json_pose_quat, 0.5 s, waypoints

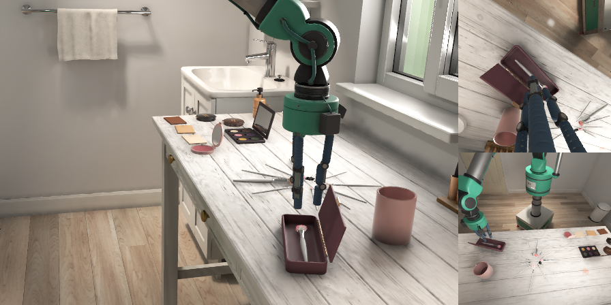R 939 251 110, 1 0 -100, -90 -44 -1, 36. Camera 1306 -740 529, -45 84 -30, 87 48 4
{"arm": {"position": [0.939, 0.251, 0.110], "rotation": [0.003, -0.848, 0.529, -0.003], "gripper": 0.036}}

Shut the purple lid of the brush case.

{"arm": {"position": [0.970, 0.271, 0.134], "rotation": [0.000, -0.851, 0.525, 0.000], "gripper": 0.090}}
